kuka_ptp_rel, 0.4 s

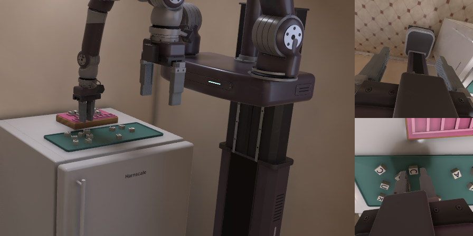R joints 74 55 26 87 -1 11 7, 168 -558 63, 0 -1 -100, -98 -19 0, 25. L joints -9 16 11 117 0 36 9, 392 134 321, 0 0 -100, 0 -100 0, 94. Torso joints 892. Base. Camera 1075 960 554, -65 -72 -26, -76 65 8

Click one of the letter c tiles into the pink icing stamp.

R: PTP_REL {A1 -0.47, A2 -0.11, A3 0.46, A4 0.40, A5 -1.75, A6 -0.70, A7 5.03}
